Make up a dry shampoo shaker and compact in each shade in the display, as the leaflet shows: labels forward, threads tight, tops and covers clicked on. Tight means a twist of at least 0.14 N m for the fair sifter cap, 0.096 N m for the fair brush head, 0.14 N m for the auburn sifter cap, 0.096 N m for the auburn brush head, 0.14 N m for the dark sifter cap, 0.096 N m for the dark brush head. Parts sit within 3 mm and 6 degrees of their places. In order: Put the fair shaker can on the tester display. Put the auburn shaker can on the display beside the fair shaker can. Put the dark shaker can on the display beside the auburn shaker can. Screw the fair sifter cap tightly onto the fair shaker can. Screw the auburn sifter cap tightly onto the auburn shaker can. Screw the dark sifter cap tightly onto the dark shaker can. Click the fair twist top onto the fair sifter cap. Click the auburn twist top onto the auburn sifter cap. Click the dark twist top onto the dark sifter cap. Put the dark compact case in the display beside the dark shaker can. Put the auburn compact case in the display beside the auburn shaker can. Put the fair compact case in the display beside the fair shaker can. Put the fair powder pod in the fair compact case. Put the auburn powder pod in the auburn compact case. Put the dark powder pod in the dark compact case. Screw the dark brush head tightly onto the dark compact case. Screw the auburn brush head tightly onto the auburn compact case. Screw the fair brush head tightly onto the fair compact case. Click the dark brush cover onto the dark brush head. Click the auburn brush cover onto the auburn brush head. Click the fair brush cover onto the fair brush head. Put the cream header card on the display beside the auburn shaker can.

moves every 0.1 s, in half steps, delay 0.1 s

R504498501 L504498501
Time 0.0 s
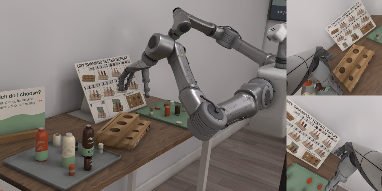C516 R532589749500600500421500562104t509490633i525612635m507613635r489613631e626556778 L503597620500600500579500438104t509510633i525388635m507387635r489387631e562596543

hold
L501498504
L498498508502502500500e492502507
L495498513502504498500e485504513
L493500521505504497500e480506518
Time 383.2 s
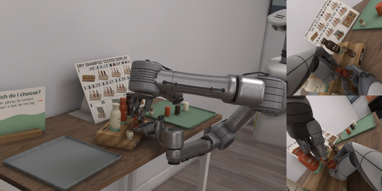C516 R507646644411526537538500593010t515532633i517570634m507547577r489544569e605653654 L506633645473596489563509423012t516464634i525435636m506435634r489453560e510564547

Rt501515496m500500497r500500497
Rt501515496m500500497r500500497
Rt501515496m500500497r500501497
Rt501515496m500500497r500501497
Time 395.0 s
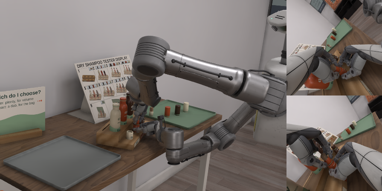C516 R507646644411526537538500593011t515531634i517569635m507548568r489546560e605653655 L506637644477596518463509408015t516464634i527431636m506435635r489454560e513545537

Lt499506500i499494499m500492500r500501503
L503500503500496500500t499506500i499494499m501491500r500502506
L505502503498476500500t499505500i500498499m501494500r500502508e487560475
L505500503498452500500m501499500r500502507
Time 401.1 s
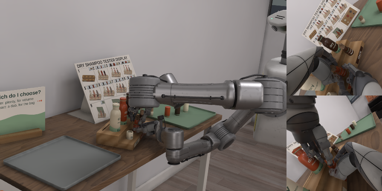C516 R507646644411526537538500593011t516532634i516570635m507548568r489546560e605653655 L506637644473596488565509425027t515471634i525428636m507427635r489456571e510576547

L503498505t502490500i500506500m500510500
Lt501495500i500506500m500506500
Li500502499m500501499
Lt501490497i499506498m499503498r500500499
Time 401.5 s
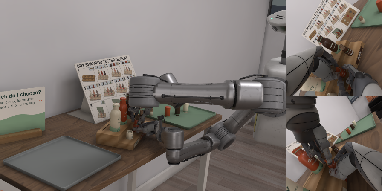C516 R507646644411526537538500593011t516532634i516570635m507548568r489546560e605653655 L506637645473596488565509425015t516466635i526434636m507435636r489456571e510576547

Lt502481493i499509496m499507496r500500497
Lt503476491i498512496m499510496
Lt502478492m500509496r500500497
L504498501500504500500t502479493i497513496r500500497
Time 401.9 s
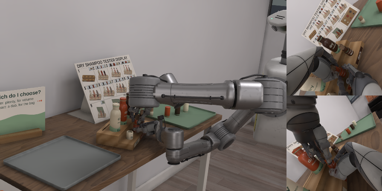C516 R507646644411526537538500593011t516532634i516570635m507548568r489546560e605653655 L506637645473596488565509425011t516463634i526434636m506437634r489456568e510577547

L504498499500524500500t502479493m500507497r500500497
L503498497500548500500t502479492r500500497
L501498494500570500500t502479492r500499497e498480434
L501500494500584500500t502479492r500499497
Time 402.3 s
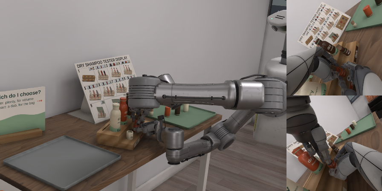C516 R507646644411526537538500593011t516532634i516570635m507548568r489546560e605653654 L506637645471596494546508412011t516463634i526434636m507437635r489456565e510576542

L502500492500592500500t502479492r500499497
L500500492500592498500t501479493r500499498e505420468
L499500494500580498500t501480493i498514495e507392504
L497500495500564498500t501480493r500499499
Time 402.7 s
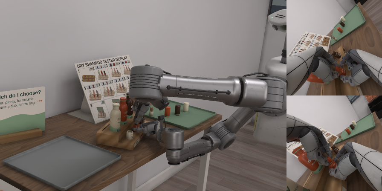C516 R507646644411526537538500593011t516532634i516570635m507548568r489546560e605653655 L506637644473596512484508402011t516463634i526434636m507437635r489455561e510565531

Rt502515495 L497498497500536498500t501480493
Rt501516495 Lt501480492r500499499
L500498498500502500500t501480493
Rt502517495i502488496 Lt501480493
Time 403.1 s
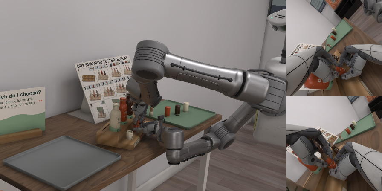C516 R507646644411526537538500593011t515531634i516569635m507548568r489546560e605653654 L506637644477596518463509408011t516462634i527434636m507437635r489454560e512548536

Rt502517495 Lt501480493
Rt502517495 L504498501t501485495i497511496m500505498
Rt502517495 Lt500495498i499504499m500502499
Rt502517495 Lt500501500i500499500m500499500
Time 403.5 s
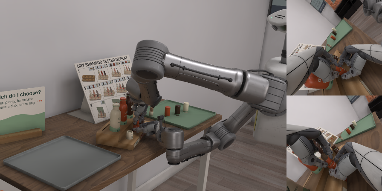C516 R507646644411526537538500593011t515531634i517569635m507548568r489546560e605653654 L506637644477596518463509408011t516463634i527434636m507437635r489453560e512548536

Rt502517495
Rt502517495 Li500499500m500499500
Rt502516495 Lt500501500
Rt502516495 Lt500503500i500498500m500497500
Rt502516495 Lt499506500i499495499m500493500r500501503
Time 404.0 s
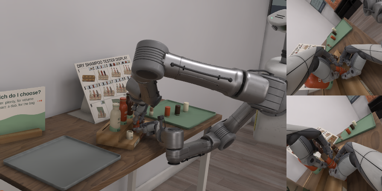C516 R507646644411526537538500593011t515531634i517569635m507548568r489546560e605653654 L505637644477596518463508408015t516464634i527431636m507435635r489453560e512548536

Rt502516495 L506500501500496500500t499507500i499494499m500490500r500501506
Rt502516495 L508500502498478500500i498496499r500501506
Rt502516495 L507500504498452500500i499499500m500498500r500501506
Rt502516495 L503500503500428500500i499501500r500501505
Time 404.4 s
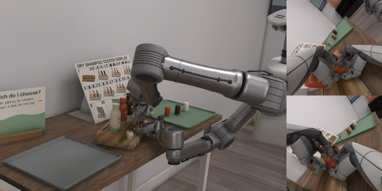C516 R507646644411526537538500593011t516532634i517569635m507548568r489546560e605653654 L506637644476596516468508405029t515471634i526425635m507425635r489455565e511553533

Rt501515495i502487496 L501498506502414500500m500502500r500502504
Rt501515495 L502496509503408503500i500501500e497574542
Rt501515496 L504496509501410504500e499550569
Rt501515496 L507496508502420502500r500500501e501530578
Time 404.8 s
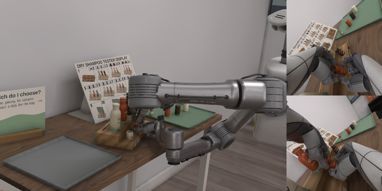C516 R507646644411526537538500593011t516532633i516570635m507548568r489546560e605653655 L506638644472596501525508403029t515472634i525426635m507427635r489457571e510573534

Rt501515496 L505498507500436502500
Rt501516495 L503498503499462504500
Rt501516495
Rt501516495 L504498501
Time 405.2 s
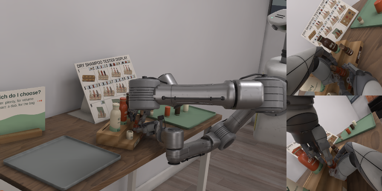C516 R507646644411526537538500593011t516532633i517569635m507548568r489546560e605653654 L506637644474596489565509424029t515472634i526427635m507427635r489457571e510578546

Rt501515496
Rt501515496
Rt501515496
Rt501516495 L504498501t501497500i500503500m500503500
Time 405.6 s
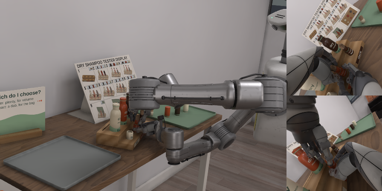C516 R507646644411526537538500593011t516532633i517569635m507548568r489546560e605653654 L506637644473596488565509425029t515472634i526427635m507427635r489457572e510578547

Rt501516495 L505498503t501493500i500507500m500507500
Rt501516495 L507498506t502491500i500510500m500510500
Rt501515496 Lt500499500i500501500m500501500
Rt501515496 Lt500493498i499503499m500502499r500500498
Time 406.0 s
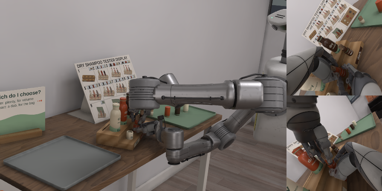C516 R507646644411526537538500593011t516532633i516570635m507548568r489546560e605653654 L507637645473596488565509425015t516466634i526434636m507434635r489457572e510578547

Rt501515496 Lt501485495i499506498m500505497r500500497
Rt501515495 Lt502479493i499509497m499509496r500500497
Rt501515495 Lt501482494i499509497r500500497
Rt501515495 Lt501481494i498510497m499509497r500500497
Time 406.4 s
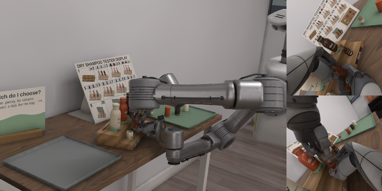C516 R507646644411526537538500593011t516532633i516570635m507548568r489546560e605653654 L507637645473596488565509425012t516463633i526434635m506435634r489457569e510578547

Rt501515496 Lt501482494m500508497r500500497
Rt501515496 L502498500500512500500t501482494r500500497
Rt501515496i502486496 L502498498500536500500t501482494r500499497
Rt501515496 L501498494500564500500t501482494r500499497
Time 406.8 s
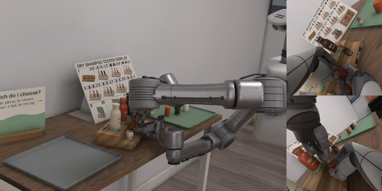C516 R507646644411526537538500593011t516532633i516570635m507548568r489546560e605653654 L507637645472596490560509421012t516463634i525434635m506436634r489457565e510578546

Rt501515496 L502500492500584500500t501482493r500499497e498472424
Rt501515496 L500500492498594498500t501482493r500499498e501448431
Rt501515495 L500500492498598498500t501482494e504426456
Rt501515495 L499500494500586498500t501483494i498511496r500499499e506402491
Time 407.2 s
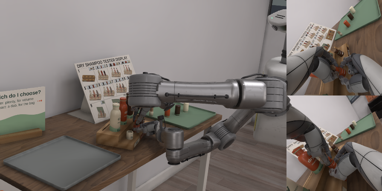C516 R507646644411526537538500593011t516532633i516570635m507548568r489546560e605653655 L506638644471596505505507400012t516463633i525434635m506436634r489455561e510571533

Rt501515495 L497500495503568497500t500483494r500498499
Rt501515496 L498500498501552496500t500483494
Rt501516496 L497498497502530498500t500483494
Rt501516496 L496498499t500483494
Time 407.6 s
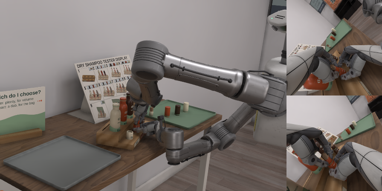C516 R507646644411526537538500592011t516532633i516569635m507548568r489546560e605653655 L506637644478596519459508409012t516463633i525434635m506436634r489453560e512548536

Rt501517495i502488496 Lt500483494
Rt501517495i502489497 Lt500483494
Rt501517495 L506498499498500502500t500486496i499509497m500506498
Rt501517495i502488497 L506498501t500495499i500504499m500502499
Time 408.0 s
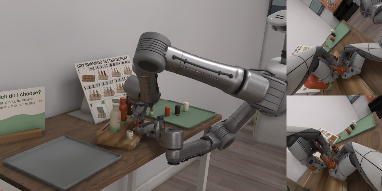C516 R507646644411526537538500592011t515531634i517569635m507548568r489546560e605653654 L505637644478596520458509410012t516462633i525434635m506436634r489453560e514542539

Rt501517495 Lt500501500i499500500m500499500
Rt501517495 Li499499500
Rt501517495 Lt500501500
Rt501517495 Lt500501500i500499500m500499500
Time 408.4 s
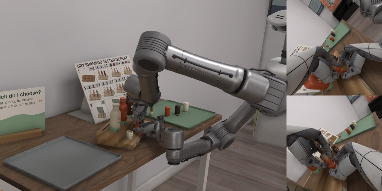C516 R507646644411526537538500593011t515531634i517569635m507548568r489546560e605653654 L505637644478596519458508410015t516464634i525432636m506434635r489453560e514542540

Rt501516495 Lt500503500i500498500m500498500
Rt501516495 Lt499506500i500495500m500494500r500501503
Rt501516495 L506500501500498500500i500495499m501493499r500501505
Rt501516496 L510502502500486500500t499504500m501495500r500501506
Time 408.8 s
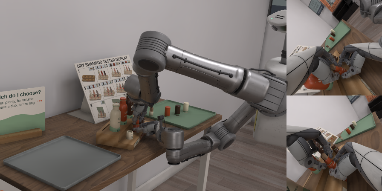C516 R507646644411526537538500593011t516532633i517569635m507548568r489546560e605653655 L505637644478596519458508410023t516468634i525428636m506430635r489454562e514542540

Rt501516496 L508502502500470500500i500499500r500501506
Rt501516496 L500500500500454500500t500502501i500501501m500500501r500502505
Rt501516495 L503498505500434500500r500502504
Rt501515495 L505496507502414502500i500501500
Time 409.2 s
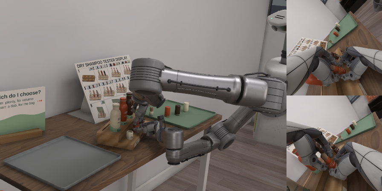C516 R507646644411526537538500593011t516532634i517570635m507548568r489546560e605653655 L506638644475596512482507402029t515472634i525426636m507426635r489456569e511560531

Rt501515495 L504496509503404503500e498584538
Rt501515495 L504496509503406503500r500500501e499556567
Rt502515496i502486496 L504496509502418502500e501534578
Rt502515496 L503498507500432502500e503524570
